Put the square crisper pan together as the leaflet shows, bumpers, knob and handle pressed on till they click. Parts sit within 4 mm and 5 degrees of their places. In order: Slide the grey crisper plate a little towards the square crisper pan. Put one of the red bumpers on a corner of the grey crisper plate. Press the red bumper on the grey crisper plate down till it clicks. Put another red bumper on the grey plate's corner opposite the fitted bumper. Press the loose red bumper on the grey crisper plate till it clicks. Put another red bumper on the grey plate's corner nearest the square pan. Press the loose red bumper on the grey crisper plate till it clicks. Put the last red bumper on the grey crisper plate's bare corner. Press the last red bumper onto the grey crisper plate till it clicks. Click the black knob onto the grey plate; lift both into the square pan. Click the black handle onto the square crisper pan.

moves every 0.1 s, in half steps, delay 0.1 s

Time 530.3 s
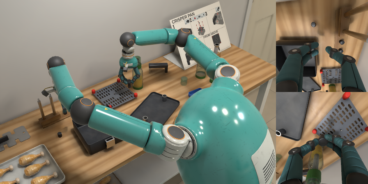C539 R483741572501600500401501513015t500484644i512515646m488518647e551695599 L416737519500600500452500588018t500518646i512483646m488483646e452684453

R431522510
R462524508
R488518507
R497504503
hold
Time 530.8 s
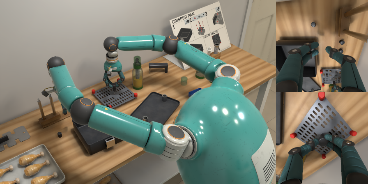C539 R467747573501600500401501513015t500484644i512515646m488518647e539698589 L416737519500600500452500588018t500518646i512483646m488483646e452684453

hold
hold
R497510503
R495520503
R497524503
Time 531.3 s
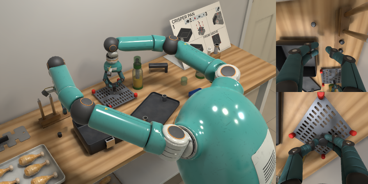C539 R466749573500600500401500513015t500484644i512515646m488518647e539699589 L416737519500600500452500588018t500518646i512483646m488483646e452684453

R499520502t500532481i500474486m500469484
R500518500
R500514500
hold
R500514500
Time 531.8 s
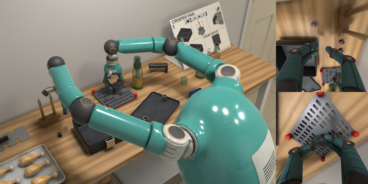C539 R466752574500600500401500513015t500484644i512514645m488518646e539701589 L416737518500600500452500588018t500518646i512483646m488483646e452684453

hold
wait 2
R500502500
R500492500
R500486500
R500486500
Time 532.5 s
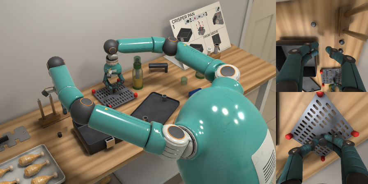C539 R466751574500600500401500513015t500484644i512514645m488518646e539701589 L415737519500600500452500588018t500518646i512483646m488483646e452684453

R500492500
R500498500
hold
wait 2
R501502498
R501506496
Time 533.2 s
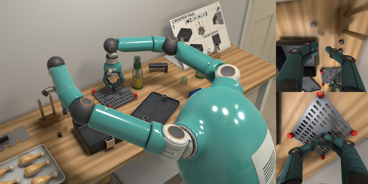C539 R466749574500600500401500513015t500484644i512514645m488518646e539700589 L416737519500600500452500588018t500518646i512483646m488483646e452684453

R501512496
R501518498
R500518500
R500512500
R500506500
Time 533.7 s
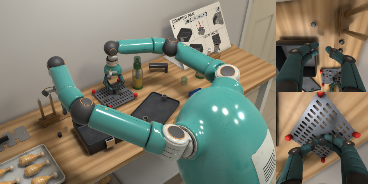C539 R466753573500600500401500513015t500484644i512514645m488518646e539702589 L416737519500600500452500588018t500518646i512483646m488483646e452684453

hold
hold
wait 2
R500508500
R500518500
R499524502
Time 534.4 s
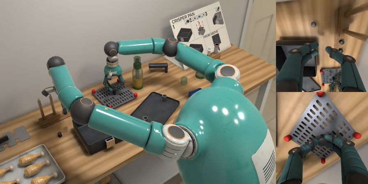C539 R466754573500600500401500513015t500484644i512514645m488518646e539702590 L416737519500600500452500588018t500518646i512483646m488483646e452684453

R499532502
R499534502t500534480i500475488m500472487
R501536502
hold
R499534504
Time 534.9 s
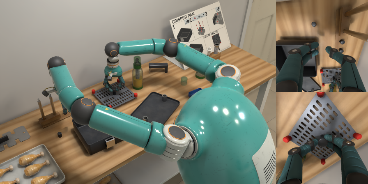C539 R466754573499600500401499513015t500484644i512514645m488517646e540703590 L416737518500600500452500588018t500518646i512483646m488483646e452684453

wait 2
R499518504e500500500
R501500504
R505470504
R513436497
R536410477
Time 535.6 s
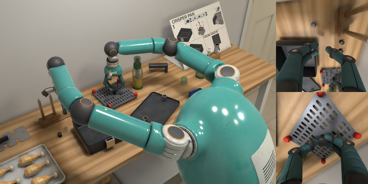C539 R467752573500600500401500513015t500484644i512514646m488518646e540701590 L415737519500600500452500588018t500518646i512483646m488483646e452684453

R553408453
R542414425e508450494
R519422403e486450469
R505434408e478444459
R502448428e486450461
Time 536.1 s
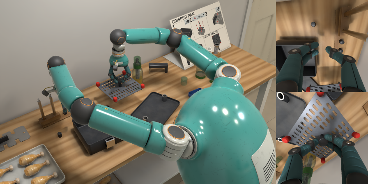C539 R475729558499600500401499513015t500484644i512514646m488518646e542688589 L416737519500600500452500588018t500518646i512483646m488483646e452684453

R502470463e490472476
R501490488e496494493
hold
hold
hold
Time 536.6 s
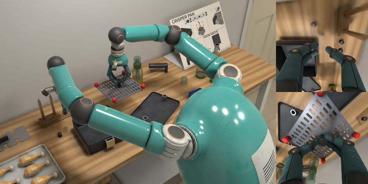C539 R476722549500600500401500513015t500484644i512514646m488518646e540682583 L416737519500600500452500588018t500518646i512483646m488483646e452684453

hold
Ri500474487m500470486
B501504504
B504512510
B507520517
R493500496 B509526523
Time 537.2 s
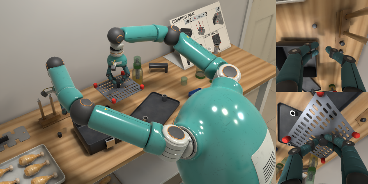C539 R474722547500600500401500512015t500484644i512514646m488518646e536682582 L414737516500600500451500587018t500518646i512483646m488483646e451684450

B509530526
B510531527
B509530526
B508525522
B506519517
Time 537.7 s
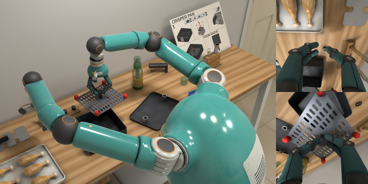C539 R453722526500600500400500502015t500484644i512514646m488518646e513682567 L397737489500600500443500582018t500518646i512483646m488483646e441684428

B504511510
hold
R503498503
hold
hold
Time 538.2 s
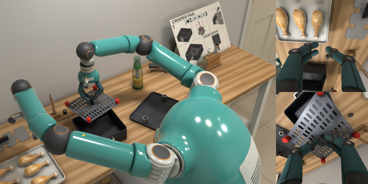C539 R447722518500600500400500499015t500484644i512514646m488518646e505682561 L392737480500600500440500580018t500518646i512483646m488483646e437684420

hold
hold
hold
R501508490500480500500
R500518479500460500500
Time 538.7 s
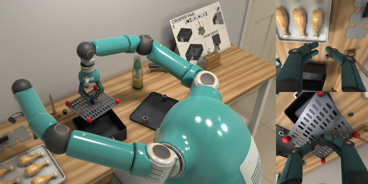C539 R447722518500600500400500499015t500484644i512514646m488518646e506682562 L392737480500600500440500580018t500518646i512483646m488483646e438684421

R498520479500442500500
R499514483500432500500
R500510485500428500500
R501510488500428500500e493508494
R499510487500426500500e499506498
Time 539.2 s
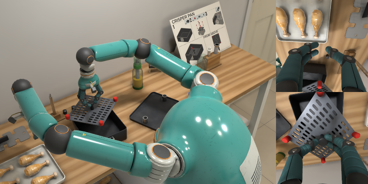C539 R447727513500600500415500448015t500484644i512514646m488518646e503686560 L392737480500600500440500580018t500518646i512483646m488483646e438684421

R499510487499426502500
R500512485501428502500
R500514485502432501500
R499518483500450500500
R500520485500474500500
